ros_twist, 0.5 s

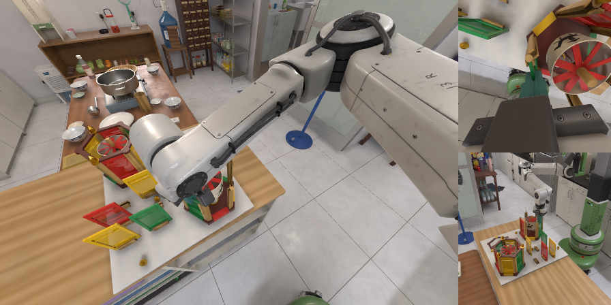R 708 171 999, 0 0 -100, 52 -85 0, 4. Base. Camera 508 158 1407, 54 -31 -78, -49 -87 0

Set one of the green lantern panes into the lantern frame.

twist: {linear: {x: 0.000, y: 0.000, z: 0.000}, angular: {x: 0.00, y: 0.00, z: -0.01}}
gripper: {position: 0.022}
cmd_vel: {linear: {x: 0.000, y: 0.000}, angular: {z: 0.000}}
